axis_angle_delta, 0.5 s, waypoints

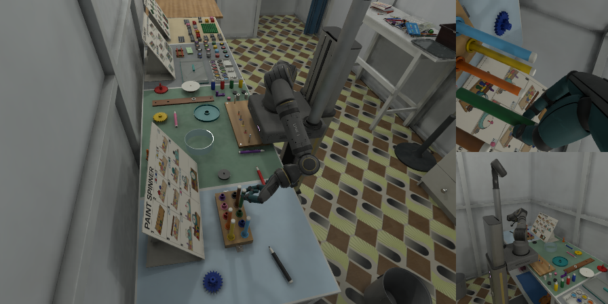R 349 498 180, 72 -48 -50, 56 83 0, 3, tips 14 29 104, 13 51 105, 6 38 55. Base. Camera 524 905 858, -17 -65 -74, -98 20 5

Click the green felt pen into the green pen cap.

position: 0.2 -0.1 -2.1; rotation: 0.18 0.98 0.00 1.9; gripper: 0.0; thumb: 0.0 0.5 -0.1; index: 0.0 -0.5 -0.1; middle: 0.0 0.0 0.0
